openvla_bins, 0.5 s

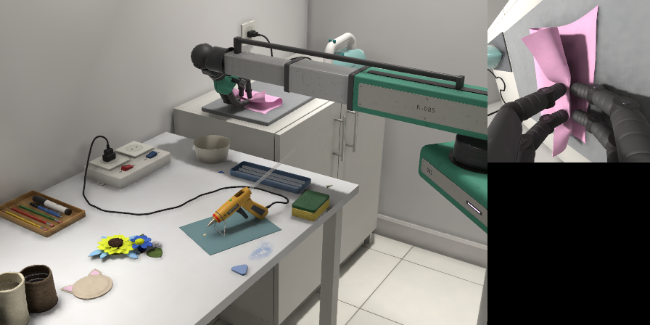R -1 -212 2127, 48 42 77, -46 87 -18, 4, tips 18 -10 146, 18 11 145, -18 11 145, -18 -8 146. Camera 1555, -2 -91 -42

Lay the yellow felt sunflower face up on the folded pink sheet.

114 134 114 128 128 128 41 128 128 128 128 129 128 128 129 128 128 127 128
